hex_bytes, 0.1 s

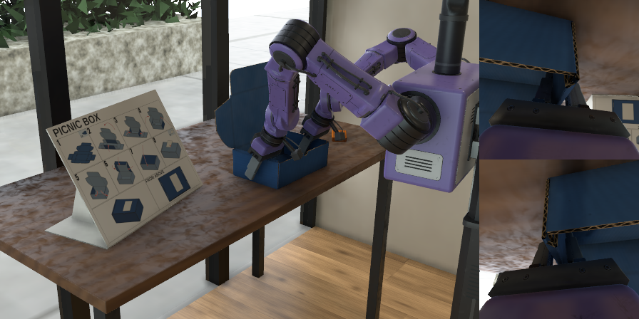R 210 641 1814, -32 90 30, -64 4 -77, 27. L 46 640 1620, -35 90 26, -65 -2 -76, 27. Base. Camera 671, 0 35 94, 100 0 0

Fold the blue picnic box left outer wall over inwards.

80D7F8822800800800B8780380281F800800800B84800800800
